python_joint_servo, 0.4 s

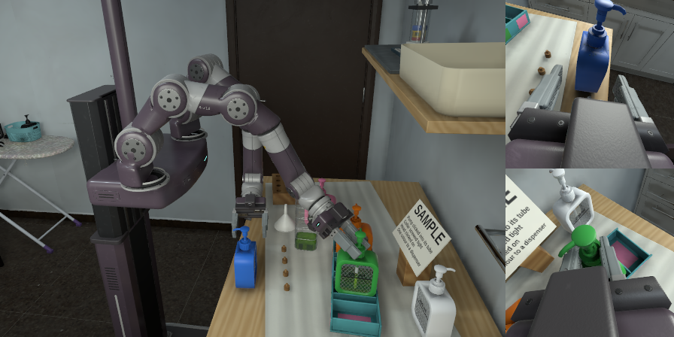R joints -8 40 47 65 62 -42 -27, 631 -241 172, 70 -50 -51, -60 -80 -2, 31. L joints -18 35 76 70 -65 -70 -2, 325 -100 108, 10 -93 -35, -100 -10 -1, 80. Torso joints 844. Base. Camera 518 -1069 742, -16 90 -40, 99 17 -3
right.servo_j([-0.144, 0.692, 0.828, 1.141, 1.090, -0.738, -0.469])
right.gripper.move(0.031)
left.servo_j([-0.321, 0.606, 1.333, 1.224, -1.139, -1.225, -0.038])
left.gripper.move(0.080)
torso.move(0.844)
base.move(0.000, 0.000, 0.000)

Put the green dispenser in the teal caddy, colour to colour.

right.servo_j([-0.166, 0.715, 0.820, 1.134, 1.110, -0.770, -0.491])
right.gripper.move(0.021)
left.servo_j([-0.321, 0.606, 1.334, 1.225, -1.139, -1.226, -0.039])
